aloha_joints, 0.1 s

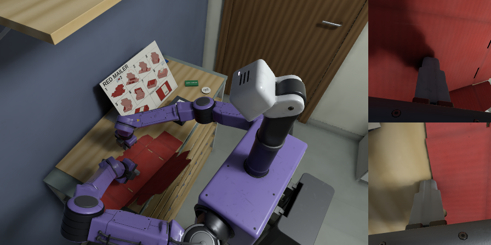R joints 74 -1 90 44 45 85 114, 633 2 886, 18 0 -98, -98 1 -18, 0. L joints 104 30 42 94 132 33 15, 499 74 887, 0 -51 -86, -1 -86 51, 0. Torso joints 823. Base. Camera 3 406 1927, 37 -52 -77, -80 -60 2
[1.815, 0.516, 0.730, 1.644, 2.306, 0.583, 0.256, 0.00, 1.291, -0.016, 1.579, 0.765, 0.792, 1.491, 1.988, 0.00, 0.823, 0.000, 0.000, 0.000]

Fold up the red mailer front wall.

[1.792, 0.502, 0.729, 1.620, 2.305, 0.580, 0.250, 0.00, 1.308, -0.008, 1.577, 0.785, 0.800, 1.520, 1.982, 0.00, 0.823, 0.000, 0.000, -0.001]
